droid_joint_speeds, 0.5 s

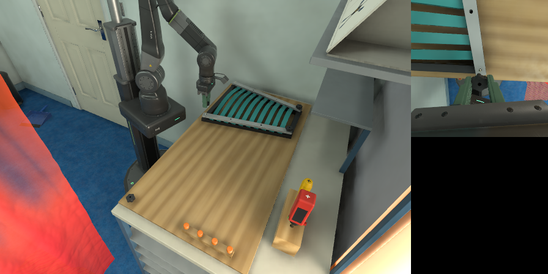R joints -37 14 118 0 48 -169, 333 122 111, 0 0 -100, 43 -90 0, 28. Torso joints 484. Base. Camera 1010 -538 745, -53 52 -67, 69 72 1

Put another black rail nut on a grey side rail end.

[0.00, 0.06, 0.02, 0.00, -0.08, 0.00, 1.00, 0.000, 0.000, 0.000, 0.000]
